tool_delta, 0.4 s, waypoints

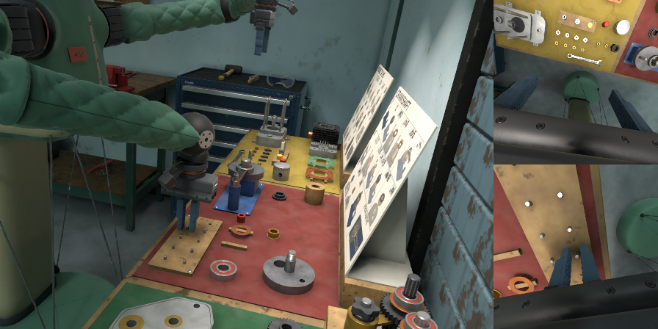R -84 453 810, -1 100 0, -98 0 22, 16. L 59 113 1374, 0 100 0, -20 0 -98, 110. Base. Camera 475, 4 35 94, 99 -11 0

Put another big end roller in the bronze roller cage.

R500500500500500500484 B500500500
